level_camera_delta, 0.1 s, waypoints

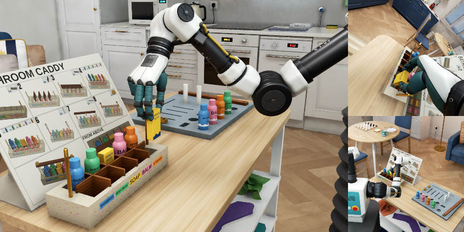R -53 268 828, 0 100 -1, -47 -1 -88, 33, tips 15 22 124, 24 71 125, 6 71 126, -10 43 56, -22 42 50. Base. Camera 429, 0 32 95, 100 1 0

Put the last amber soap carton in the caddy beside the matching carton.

R481494472500507500485t501514497i498493498m500494498r500500500l500500500 B500500500
